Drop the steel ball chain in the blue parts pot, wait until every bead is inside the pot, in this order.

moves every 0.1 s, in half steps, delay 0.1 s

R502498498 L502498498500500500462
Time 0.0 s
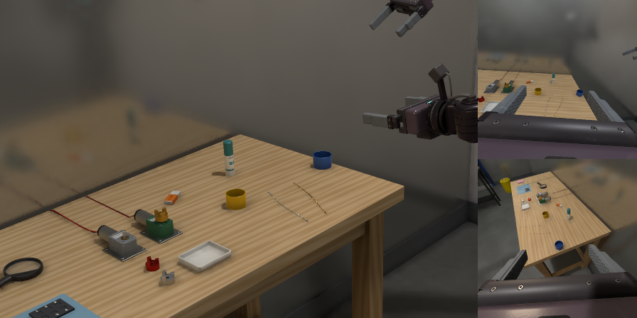C523 R588634769427557462456504590110e711619782 L566639627442516580580497559110e671613532

L500500500
L497504504
L489512514496500497500
L479522525494500497500
R502500500 L465534537492500497500
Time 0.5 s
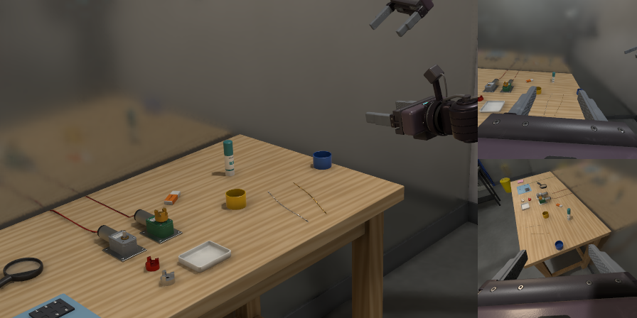C523 R588634769427557462456504590110e711619782 L564641630442518580580497559072e668615532

L455546551489500494500
L447552560487500492500
L445556561487500492500
L445560561487500492500
L445560561485500491500
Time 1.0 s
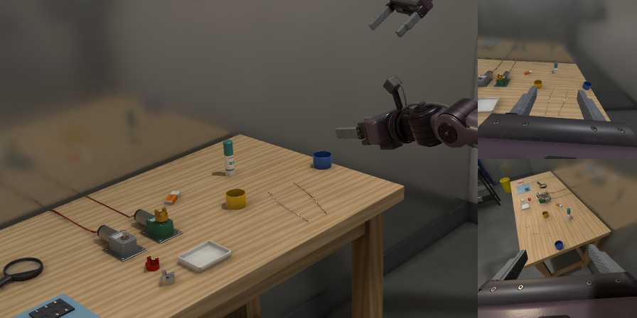C523 R588635769427557462456504590110e711619782 L547657647444531577581498559072e639638539

L447562562485500491500
L447562560487500492500
R502498498 L445564557487500492500
L445566557485500491462e429516571
L448570556485500491500e434510574
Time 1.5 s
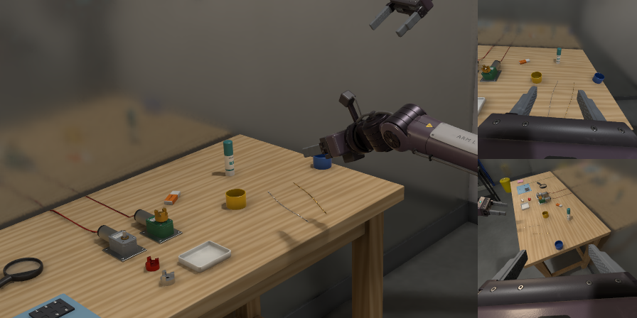C523 R588634769427557462456504590110e711619782 L531676664448546572581499559072e617648558

L450570554487498492500
L453574551487498492500
L453576549487500492500
L458578543487500492500
L463580538487498492500
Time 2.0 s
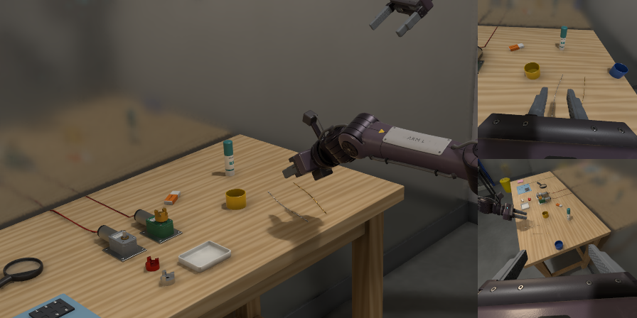C523 R588635770427557462456504590110e711619782 L518697680453559566581499558034e603651580

L471572527489498494500
L483558515492500497500
L491538505494500497500
L496520499
L498508498
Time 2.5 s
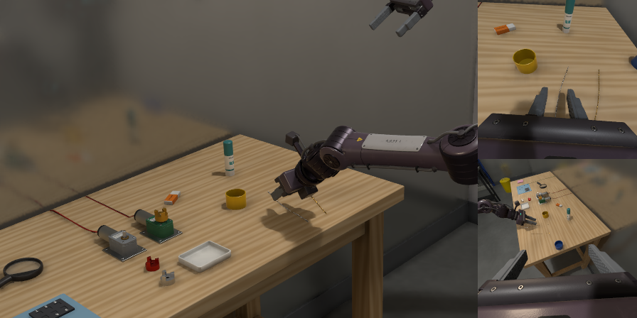C523 R588634769427557462456504590110e711619782 L513711685456565562581500558034e600651594

hold
hold
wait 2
L503496496
L505496495
hold
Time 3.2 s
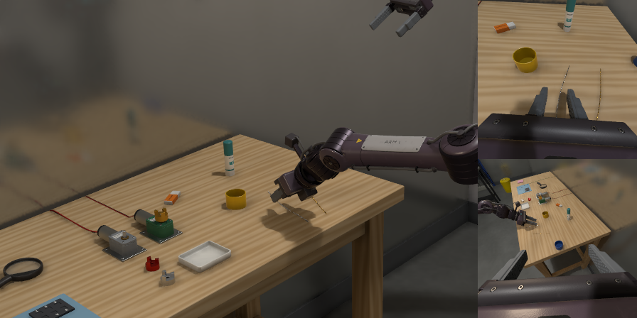C523 R588635770427557462456504590110e711619782 L513712685456565561581500558034e600652593

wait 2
L502500498
L505504497498498500500
L505508495
L505508495500500500500
L505510497
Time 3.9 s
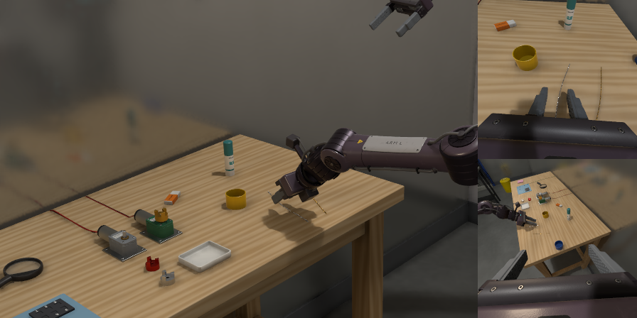C523 R588635770427557462456504590110e711619782 L513713684456566560581500559034e600652593

L502510498
L502510498
L502508498
L502508498
L502508498
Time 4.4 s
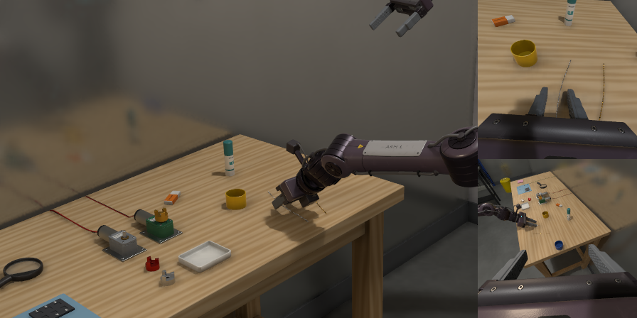C523 R588635770427557462456504590110e711619782 L513716684456566561581500559034e601653594

L503510496
L503508496
L503510496
L502500498500500500500
hold
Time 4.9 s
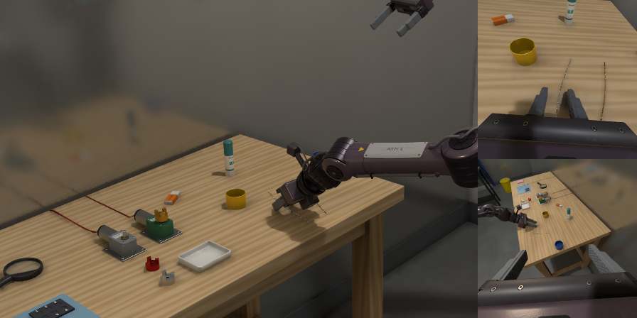C523 R589634769427557462456504590110e711619782 L513717684455565561581500559034e601654595

hold
hold
hold
hold
L503500496498500500472
hold
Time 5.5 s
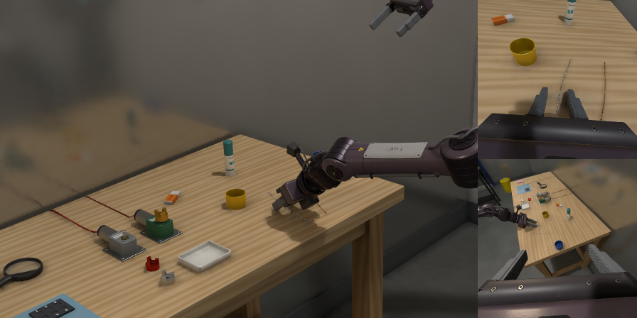C523 R588634770427557462456504590110e711619782 L513717684455566561581500559034e601654594

hold
hold
hold
hold
hold
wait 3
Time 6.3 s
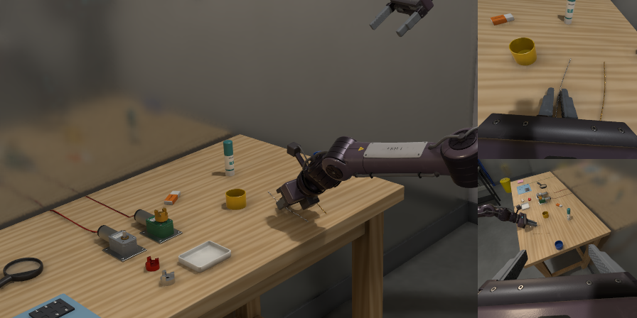C523 R588634769427557462456504590110e711619782 L513717684456566561581500559002e601654594

L502498500
L502490500
L500480500
L500460498
L503444496
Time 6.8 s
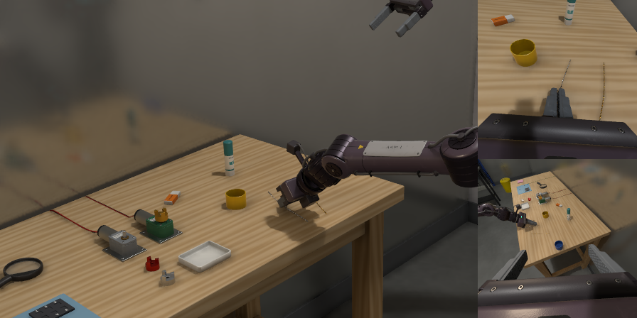C523 R588635770427557462456504590110e711619782 L513714684456566561581500559002e600652593

L504436499
L502432498
L502438498
L500446498
L502458498
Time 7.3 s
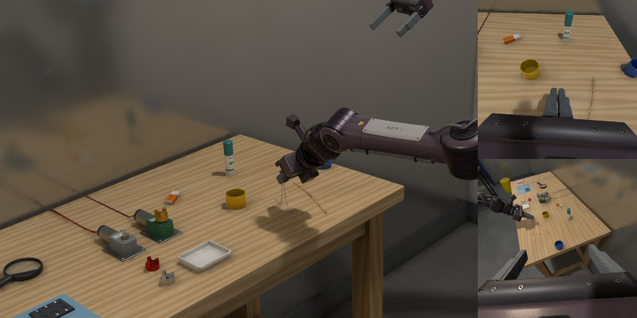C523 R588634770427557462456504590110e711619782 L513698684455566560581500559002e598646589

L502466498
L502472498
L502476498
L502486498
hold
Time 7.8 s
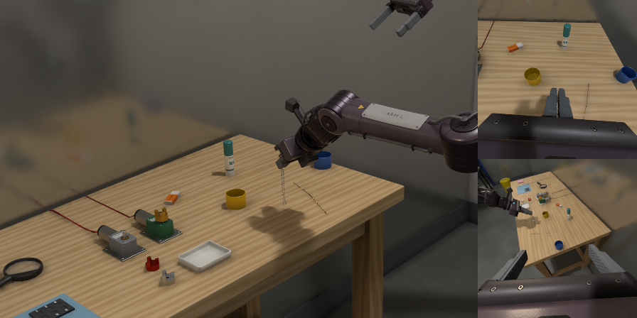C523 R588634769427557462456504590110e711619782 L513690684455566561581501559002e598643589

hold
hold
hold
hold
hold
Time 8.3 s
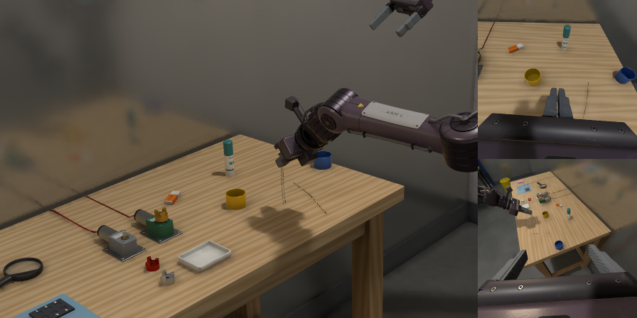C523 R588634769427557462456504590110e711619782 L513690684455566561581500559002e598643589

L504490501
L505480505
L508468512
L513462519
L519466532500502500500
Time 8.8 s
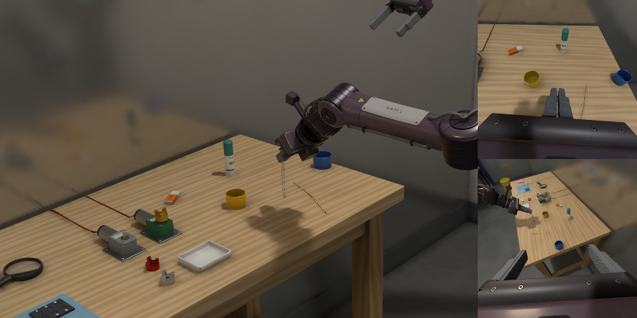C523 R588634769427557462456504590110e711619782 L514685686455566561581500559002e597640589

L523476543
L527486553
L534496563500502500500
L538500572
L541498580502502500500
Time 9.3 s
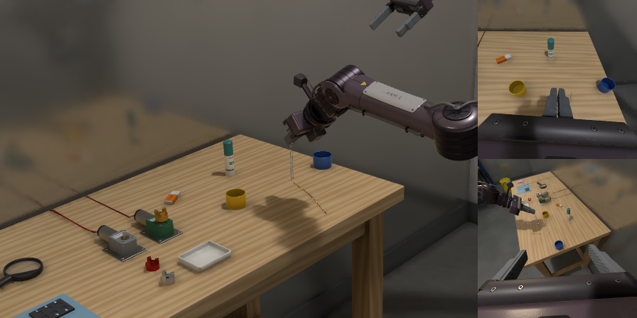C523 R588635770427557462456504590110e711619782 L521681701457566561582500557002e595640599

L544498585502502500500
L546498587500502500500
L544498585500502500500
L543498581
L540498574502502500500
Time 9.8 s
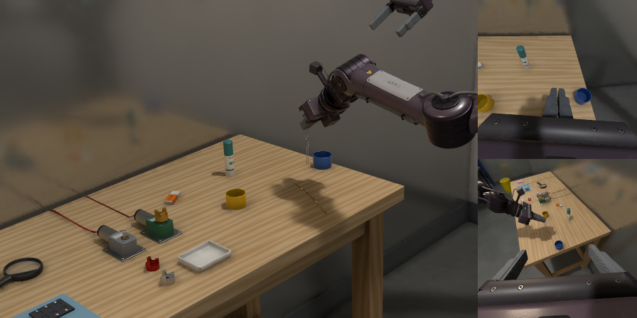C523 R588635770427557462456504590110e711619782 L533681726458566562583500556002e595640616

L535498567
L529498554500502500500
L525496545
L519496532
L515498521
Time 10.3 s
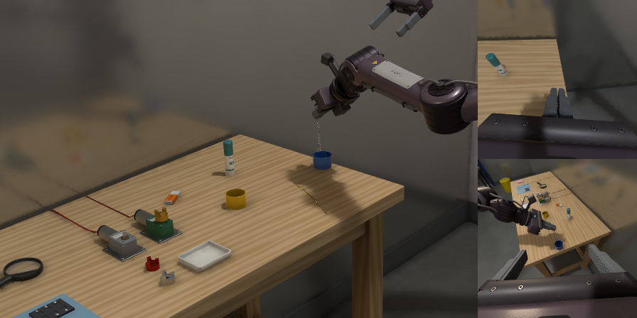C523 R588635770427557462456504590110e711619782 L541681743459566563584499555002e597638628

L510502512
L507506505500502500500
L504514501
L502524498
L502532498
